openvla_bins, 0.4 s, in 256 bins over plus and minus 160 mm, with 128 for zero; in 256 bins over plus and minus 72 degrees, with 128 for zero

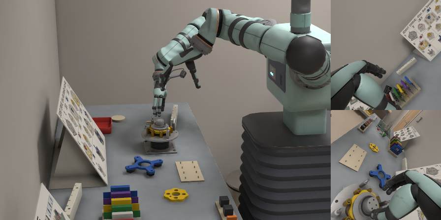R -19 4 2077, 0 94 34, -28 32 -90, 44, tips 12 11 105, 17 67 106, 3 68 105. L 42 -68 1533, -1 94 34, 99 -3 11, 81, tips 13 10 103, 18 -89 104, 3 -90 105. Base. Camera 859, 0 -94 -34

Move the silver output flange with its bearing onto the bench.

128 135 131 128 128 128 138 128 128 128 128 128 128 128 128 128 128 128 128 128 128 128 255 128 128 128 128 128 128 128 128 128 128 128 128
